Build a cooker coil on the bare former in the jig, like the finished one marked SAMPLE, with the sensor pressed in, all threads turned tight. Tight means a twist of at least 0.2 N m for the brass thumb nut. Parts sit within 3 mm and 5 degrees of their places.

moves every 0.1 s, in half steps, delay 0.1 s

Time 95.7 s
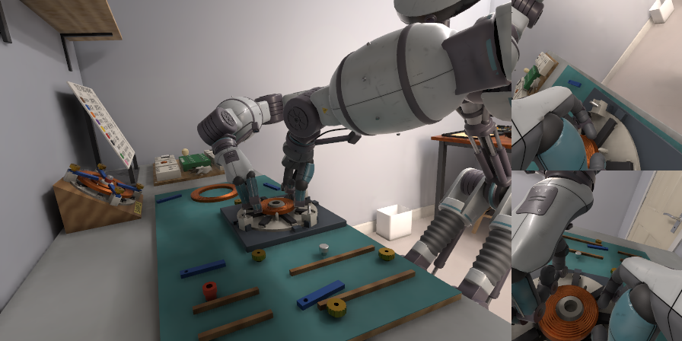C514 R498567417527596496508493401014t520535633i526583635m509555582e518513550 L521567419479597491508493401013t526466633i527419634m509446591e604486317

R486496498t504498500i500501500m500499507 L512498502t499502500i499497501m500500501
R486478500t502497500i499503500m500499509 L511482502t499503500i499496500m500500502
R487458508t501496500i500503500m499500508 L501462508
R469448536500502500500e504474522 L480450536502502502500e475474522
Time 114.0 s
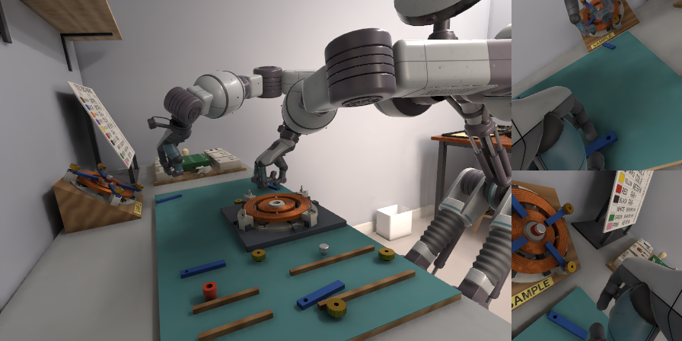C514 R430556480500600500439500579011t524536633i526580635m509554593e518487548 L510576484500600500585500553010t524463633i526421635m509446593e551493388

Lt500497500i500503501
L500498498t500496500i500504501
Lt500496500
Lt500497500i501505500
Lt500497500i501505500
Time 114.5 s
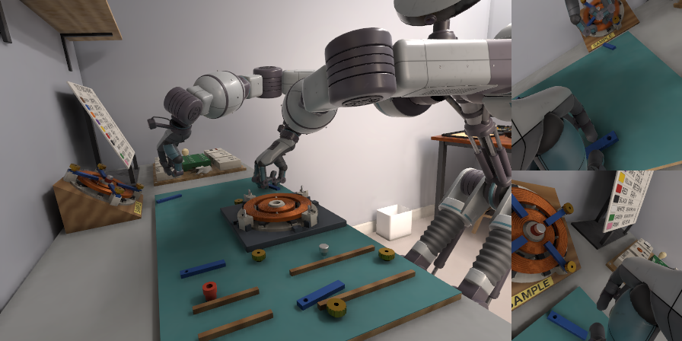C514 R430556480500600500439500579011t524536633i526580635m509554593e518487548 L510576484500600500585500553004t524460633i526424635m509446593e551493388

Li501505500
Lt500501500i499500500
Lt500499498i500502498m500500499
Lt501495497i501505497m500500496
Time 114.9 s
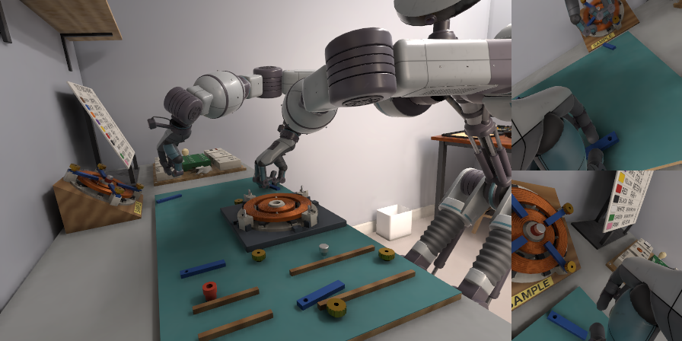C514 R430556480500600500439500579011t524536633i526580635m509554593e518487548 L510576484500600500585500553002t524459634i527427636m509446593e551493388

Lt501492496i502507496
L500486500i501506497m500500496e502482498
L500466498500504500500t500493497i501507497m500500496
L504440485500520500500m500500496
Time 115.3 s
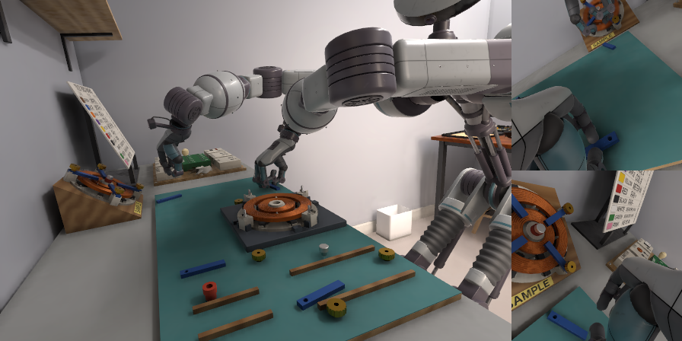C514 R430556480500600500439500579011t524536633i526580635m509554593e518487548 L510574484500600500585500553000t525457632i527428635m509445588e552490388

L509424468502538500500i501508497m500500496
L515428443504552501500t501493497m500500496e548448387
L520446424506562501500e568464359
L524468413506568499500t501492497m500500496e584482346
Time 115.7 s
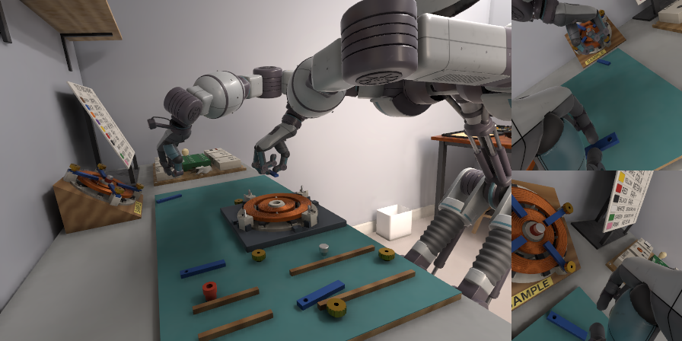C514 R430556480500600500439500579011t524536633i526580635m509554593e518487548 L512560476499600501596501526000t524458633i527429636m509445583e561481367

L523484409506570499500e596498346
L523496409506570499500e604510355
L521498409508568497500m500499498e608516368
Re500494498 L522498413508564497500e603512390
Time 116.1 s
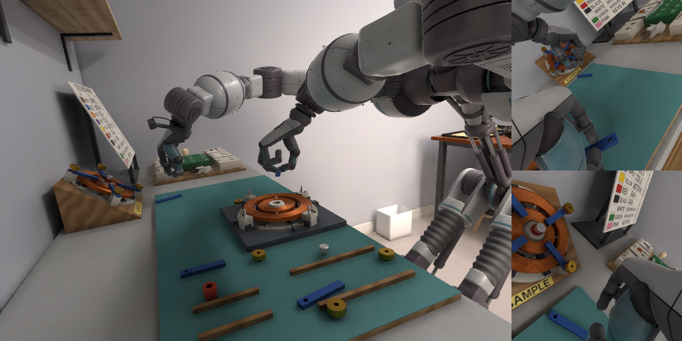C514 R430556480500600500439500579011t524536633i526580635m509554593e518487548 L517557458500600503597500477000t524457633i527428636m509445580e580481337

Re500498500 L522500415506560497500e595492413
L521502417506554497500e586490431
L517498420506548497500e579496440
L514500429506536497500e561512455
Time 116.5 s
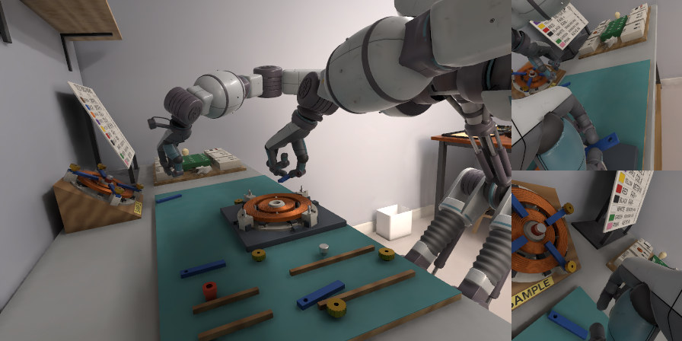C514 R430556480500600500439500579011t524536633i526580635m509554593e518487548 L521557440504600505580500440001t524457633i527428636m509444578e598480322

L510500450504522497500e542510471
L506500473502512498500e520506487
Le505510495
L498496498
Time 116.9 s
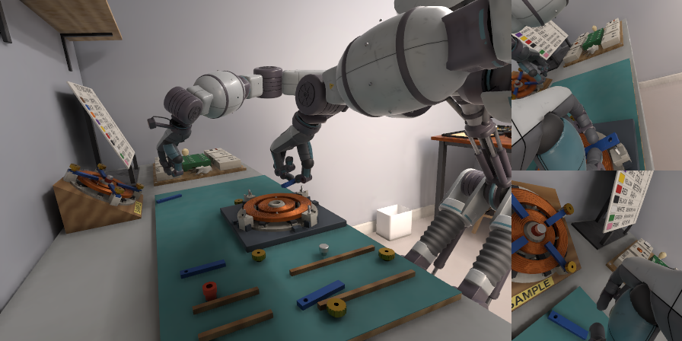C514 R430556480500600501439500579011t524536633i526580635m509554593e518486548 L523557431505600506570501428001t524457633i527428636m509444578e604482317

hold
hold
hold
hold
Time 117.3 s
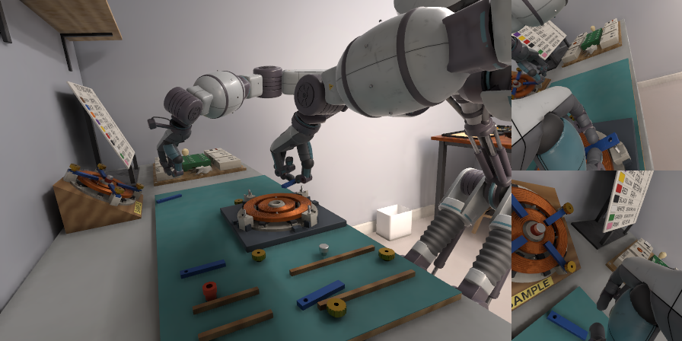C514 R430556480500600500439500579011t524536633i526580635m509554593e518486548 L523557431506600506570500428001t524457633i527428636m509444578e604482317

L498500500
hold
L498502498i502509495
hold
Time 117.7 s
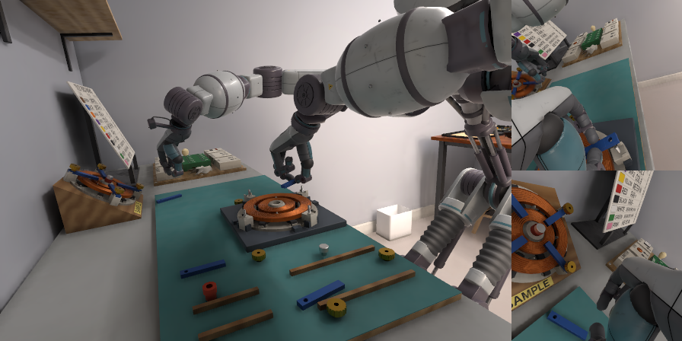C514 R430556480500600500439500579011t524536633i526580635m509554593e518486548 L523557431506600506570500428001t524457633i527428636m509444578e604482318

L500500500
Lt502493498
L502508500495496505500
L502518500489492508500
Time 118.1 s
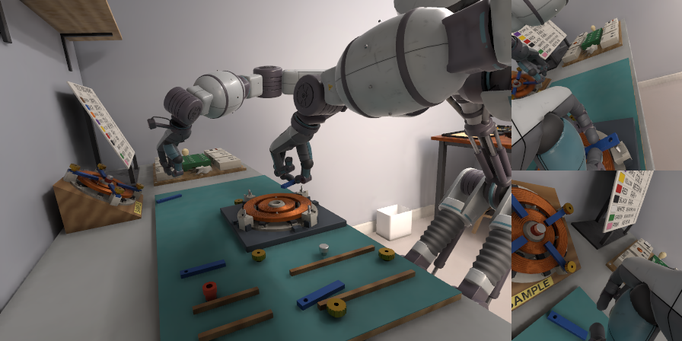C514 R430556480500600500439500579011t524536633i526580635m509554593e518486548 L523558431505600505571500429001t524458633i527429636m509444578e604482318

L502522500489494508500
L502520500493496505500
L500520500
L500520500e494506503
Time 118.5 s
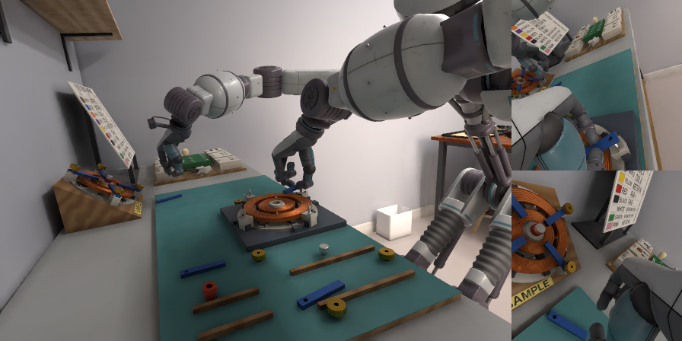C514 R430556480500600500439500579011t524536633i526580635m509554593e518486548 L523562431501600500573499432001t525458633i527429636m509444578e602482318

L500520500e494506503
L500518500e498504500
L500514500
hold
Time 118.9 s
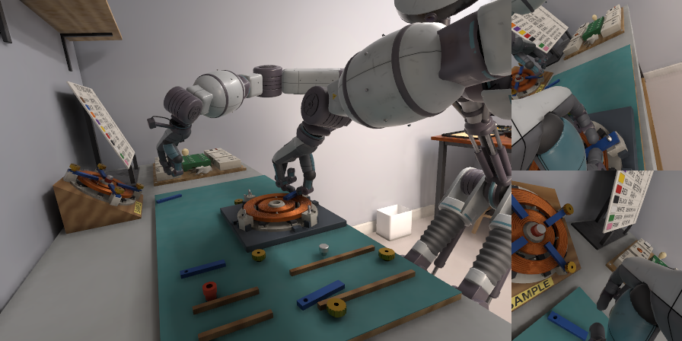C514 R431557480500600501439500579011t524536633i526580635m509554593e518487548 L523565431501600500573499432001t525458633i527429635m509444578e602483319

hold
hold
R493518493
R482536487
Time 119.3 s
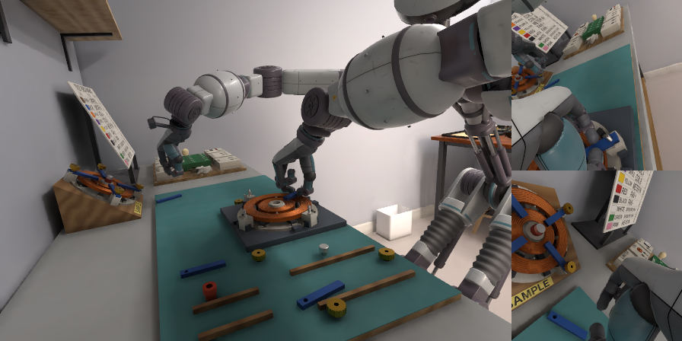C514 R430557479500600500439500579011t524536633i526580635m509554593e518487547 L523565431501600500573499432001t525458633i527429635m509444578e602483319

R475558482
R470568481
R479568485e493532473
R491556493e495522483
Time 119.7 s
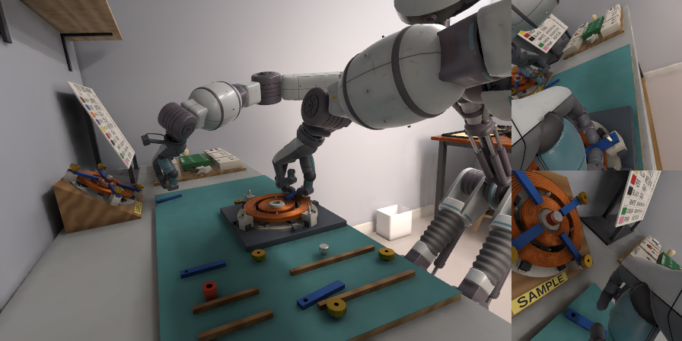C514 R425570476501600501439500579011t524536633i526580635m509554593e515494540 L523565431501600500573499432001t525458633i527429635m509444578e602483319

R498538498
R500526500
R500514500
R500506500
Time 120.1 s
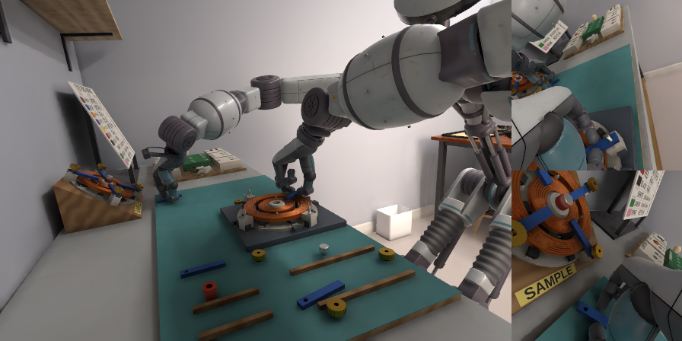C514 R424576476500600500439500579011t524536633i526580634m509554593e515497539 L523565431501600500573499432001t525458633i527429635m509444578e602483319

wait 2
R500502500t500503500i500498501 Lt501496499i501504498
R500498500t500504500i500496501 Lt499500500i500501500
Rt500504500 Lt500501500i500499500
Rt500503500i501495500 L500498500t500501500
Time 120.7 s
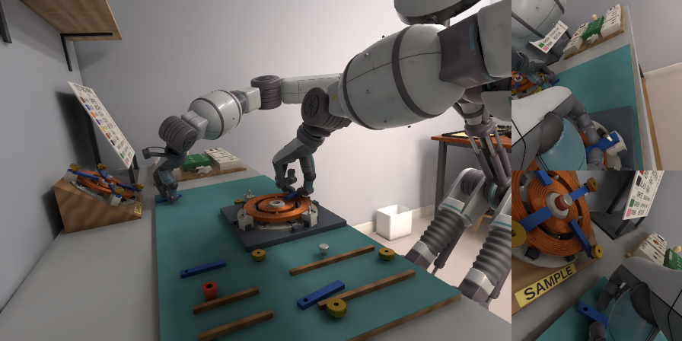C514 R424575476500600500439500579007t524539633i526578635m509554593e515496540 L523565431501600500573500432001t525458634i528429635m509444578e602483319

Rt500502500i501495500 L498482498t500501500i500498500
Rt500502500i501495500 L495464493t500502500
Rt499503500i500495500 L477456471t500505500i499494500m500501504
Rt500499500i499500500 L461462450t500505500i499493500m500502508e521480490
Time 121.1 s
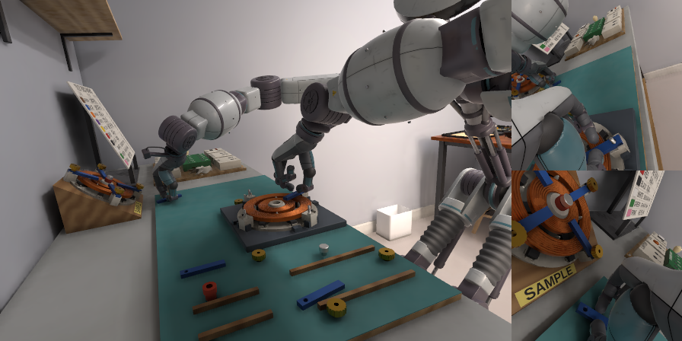C514 R424575476500600500439500579002t524541634i527572635m509554593e515496540 L522561430500600500573500432004t524460633i527427636m509444578e603481318

Rt500502498i500498498m499500498 L451476435t500503500i499494500m500501510
Rt501506497i501495497m500499496 L450490433i499497500m500500509
Rt501508496i501493496 L453500437m500499506
Rm500500496 L454500443m500500504e505510495
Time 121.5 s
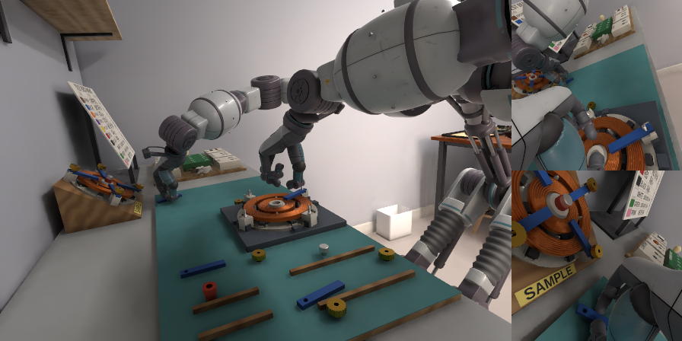C514 R424575476500600500439500579000t524542633i527571635m509554590e515496540 L512556417501600500573499432010t524464633i526420636m509446590e607482316

Rt501508497i502492497m500500496 L456500444500496502500m500500502e504506497
R500496502m500500496 L459500446500488502500e506502497
R500480502m500500496 L461502448498466500500e504492499
R504458497500496500500i501492496m500500496 L461500448498444500500e504480501
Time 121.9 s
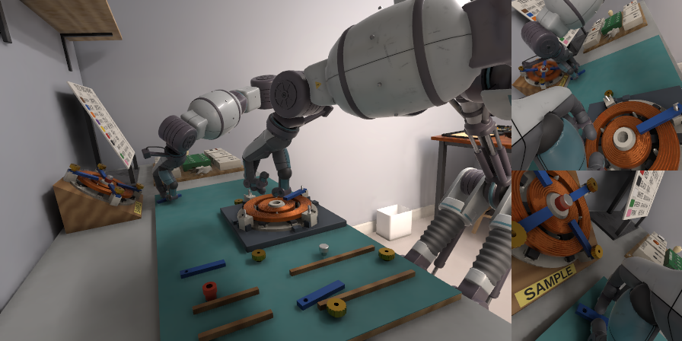C514 R425575476500600500439500579000t524542633i528571636m509554585e515496540 L503557405501600500577500436011t524464633i526420636m509446592e608482315

R521424482498484500500 L459494448498430502500e499472506
R549418467498474500500m500500496 L463500447498422502500e491478510
R575426449498466502500 L461498448498420502500e484482513
R594456434498460500500 L459500446498420502500e471484521
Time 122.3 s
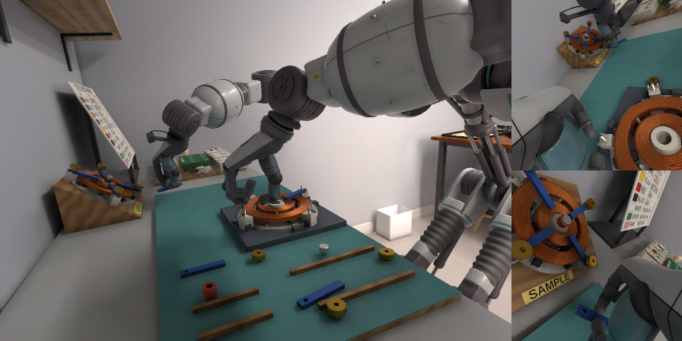C514 R431560471499600499429500570000t524542633i528571636m509554581e517487547 L495556394501600501598499482011t524464633i526420636m509446592e607478317

R605484426498454498500m500502499 L454500443498420500500
R605496424498450498500e509490527 L449498439496418501500
R605502426498446498500e508490523 L447500436496418501500
R605500426496446499500e508490521 L447498436496418501500
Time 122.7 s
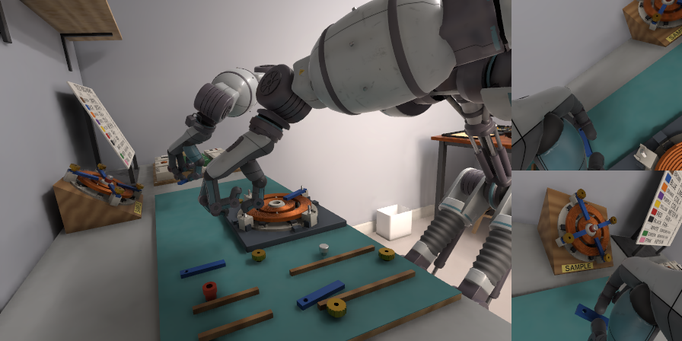C514 R452557455498600498410499543001t524542633i528571636m509556579e519484552 L485557381501600502592498539011t524464633i526420636m509446592e598477322

R605500424494444499500e505500517 L457498446496418501500
R605502424496444499500e502504512 L469498461496418501500
R605500426495444497500 L481498481494420501500
R605502426495444497500 L493502495496420499500
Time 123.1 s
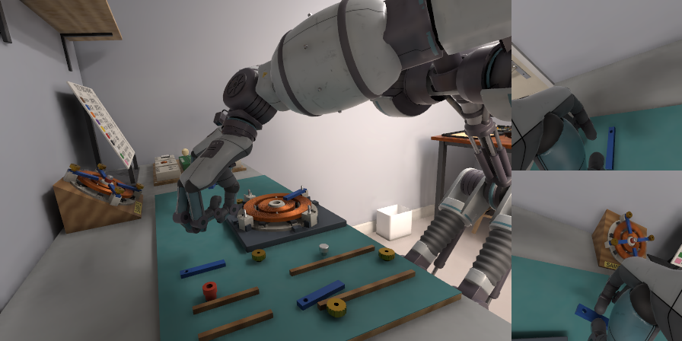C514 R474556439499600496400499504001t524542633i528571636m509556579e520484554 L477556371500600502555498583011t524464633i526420636m509446592e586476333

R605504426495444497500e497500492 L498502502496420499500e438508563
R605502424495446497500e495496485 L498498502496420499500
R607500421495450497500e491498473 L500498502496424499500
R609498421495454497500e490500463 L500500502498430498500e451506559
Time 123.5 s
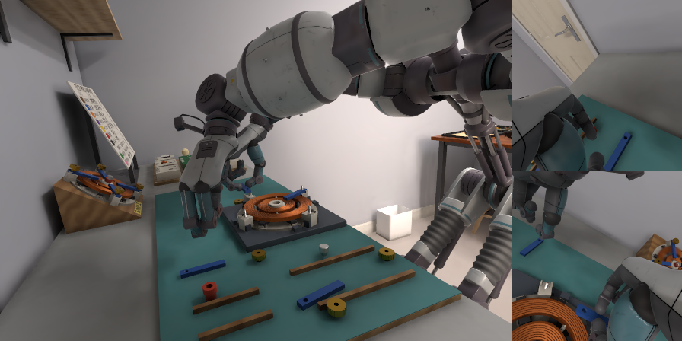C514 R495557424502600495406500466001t524542633i528571636m509556579e519484550 L477556371499600501502499600011t524464633i526420636m509446592e575478344

R607500423495458497500e488500453 L500502502498448498500e462494551
R599502427495464497500e488504449 L500500502498466498500
R578502442497476496500e490502455 L500496502498482498500
R552500461498486498500e494500464
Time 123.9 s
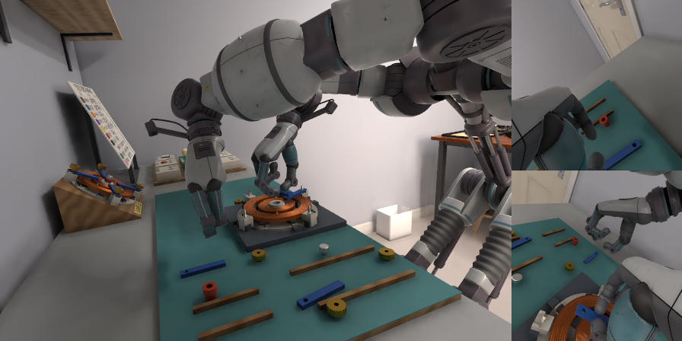C514 R516556408504600494419500442001t524542633i528571636m509556579e516484540 L477556371500600500468500595011t524464633i526420636m509446592e570478352

R527500479498492498500 L500500500
hold
hold
R500500500
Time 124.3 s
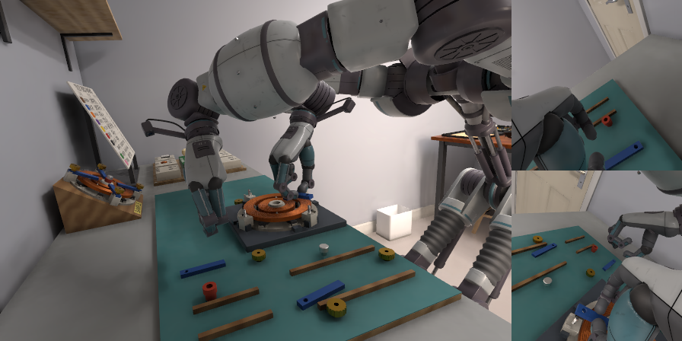C514 R521556405505600493422500438001t524542633i528571636m509556579e516484538 L477556371500600500467500595011t524464633i526420636m509446592e569478352

hold
hold
hold
R500500502
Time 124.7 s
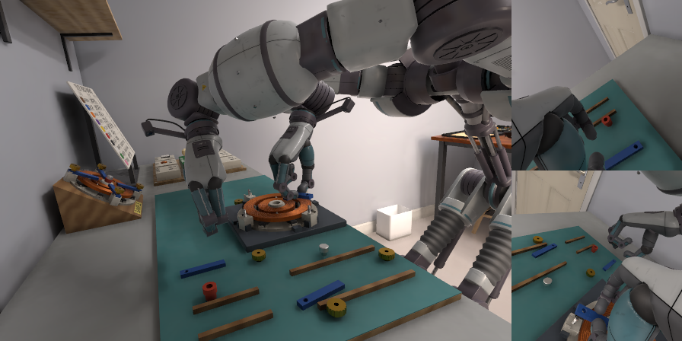C514 R521556404506600493422500438001t524542633i528571636m509556579e516484538 L477556371500600500467500595011t524464633i526420636m509446592e569478352

hold
hold
hold
R504508499507502505500t502507498i501492495m500500499
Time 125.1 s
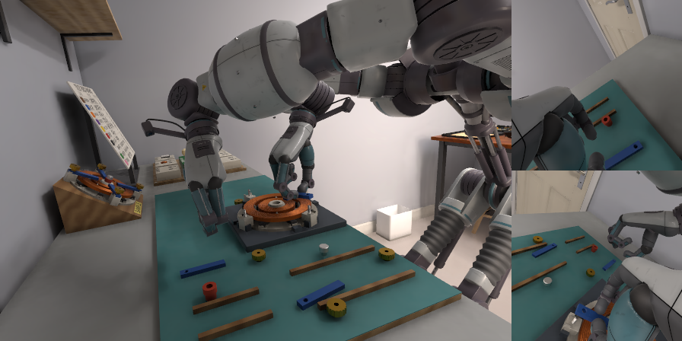C514 R521556405506600493422500438001t524542633i528571636m509556579e516484538 L477556371500600500467500595011t524464633i526420636m509446592e569478352

R506516499514504510500
R506522497512504510500
R502522498507502507500
R502522500
